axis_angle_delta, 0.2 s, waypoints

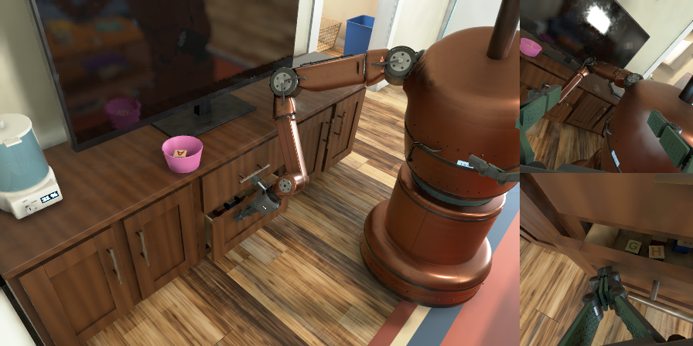R 618 -529 164, 37 -56 -74, -83 -55 0, 0. L 470 111 752, -29 -95 -10, -90 23 37, 138. Camera 1342 201 1176, -59 -52 -61, -69 73 5

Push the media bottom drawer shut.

right position: 0.0 -2.5 0.1; rotation: -0.90 -0.02 -0.44 0.5; gripper: 0.0
left position: 0.0 0.0 0.0
